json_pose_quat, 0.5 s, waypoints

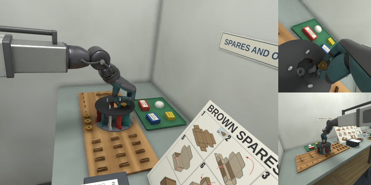R 749 -16 958, -1 -1 -100, 100 -3 -1, 8, tips 16 29 122, 15 69 123, 6 36 87, -9 31 78, -18 33 70. Base. Camera 439 -605 1335, 49 76 -43, 86 -50 9
{"arm": {"position": [0.749, -0.016, 0.958], "rotation": [0.001, 0.719, 0.695, -0.007], "gripper": 0.008, "thumb": [0.016, 0.029, 0.122], "index": [0.015, 0.069, 0.123], "middle": [0.006, 0.036, 0.087], "ring": [-0.009, 0.031, 0.078], "little": [-0.018, 0.033, 0.070]}, "base": [0.000, 0.000, 0.000]}

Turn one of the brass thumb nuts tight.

{"arm": {"position": [0.751, -0.017, 0.958], "rotation": [0.000, 0.682, 0.732, 0.000], "gripper": 0.000, "thumb": [0.016, 0.043, 0.118], "index": [0.017, 0.052, 0.120], "middle": [0.006, 0.033, 0.080], "ring": [-0.009, 0.030, 0.072], "little": [-0.016, 0.032, 0.063]}}
